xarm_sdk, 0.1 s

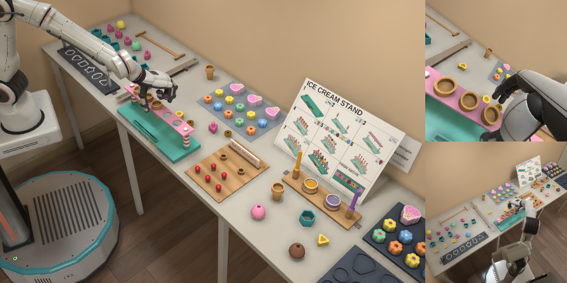R 578 -195 143, 1 1 -100, 97 26 1, 83, tips 21 13 177, 34 117 178, 9 117 178, -14 57 88, -30 55 80. Base. Camera 219 -1466 1204, 31 64 -70, 90 -43 0
arm.set_servo_cartesian([578.1, -195.0, 143.0, 179.5, -0.3, 105.0])
arm.set_gripper_position(517)
arm.move_thumb(21.2, 12.9, 176.9)
arm.move_index(33.5, 117.1, 178.5)
arm.move_middle(8.8, 117.2, 178.1)
arm.move_ring(-13.6, 57.5, 88.2)
arm.move_little(-30.5, 55.1, 79.7)
base.move(0.0, 0.0, 0.0)

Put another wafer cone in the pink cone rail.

arm.set_servo_cartesian([578.1, -195.1, 142.9, 179.5, -0.3, 105.0])
arm.set_gripper_position(513)
arm.move_thumb(21.7, 14.4, 177.0)
arm.move_index(33.5, 117.8, 178.5)
arm.move_middle(8.8, 117.9, 178.1)
arm.move_ring(-13.6, 57.6, 90.4)
arm.move_little(-29.5, 54.5, 82.9)
base.move(0.0, -0.1, 0.0)
